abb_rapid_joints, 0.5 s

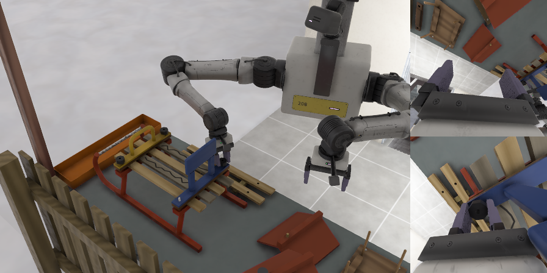R joints 78 84 -92 138 -104 66 -170, 351 -320 206, 19 20 -96, 72 -69 0, 33. L joints 109 16 -95 71 107 -97 55, 599 64 436, 0 0 -100, 0 -100 0, 94. Torso joints 344. Base. Camera 1547 32 1298, -74 -26 -62, -32 95 -2
T_ROB_R: MoveAbsJ [78.1,83.6,-92.1,138.3,-104.2,65.9,-170.0], vmax, fine, tool0;
T_ROB_R: g_MoveTo 32.9;
T_ROB_L: MoveAbsJ [109.5,16.2,-95.0,70.6,107.5,-96.6,54.7], vmax, fine, tool0;
T_ROB_L: g_MoveTo 94.0;
Set_torso [343.7];
Set_base [0.0,0.0,0.0];

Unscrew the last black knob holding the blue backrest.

T_ROB_R: MoveAbsJ [77.8,83.7,-91.9,138.6,-105.4,66.1,-165.7], vmax, fine, tool0;
T_ROB_R: g_MoveTo 44.4;
Set_base [-0.1,-0.1,0.0];
